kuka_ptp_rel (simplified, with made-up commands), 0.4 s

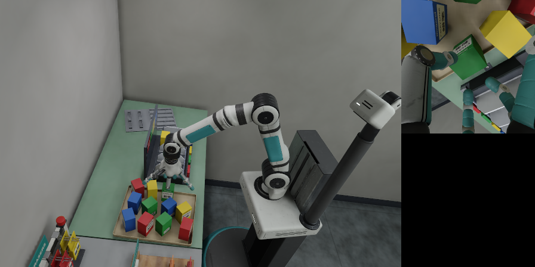R joints 14 17 115 0 48 88, 517 -112 132, 0 0 -100, -21 -98 0, 58, tips 0 -37 147, 112 -37 129, 22 30 146, -22 30 146, -113 -37 129. Torso joints 683. Base. Camera 654 774 1228, -21 -73 -65, -98 16 13

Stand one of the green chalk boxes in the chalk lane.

PTP_REL {A1 0.18, A2 0.22, A3 -0.16, A4 0.01, A5 -0.06, A6 -0.18}
GRIP(58.0)
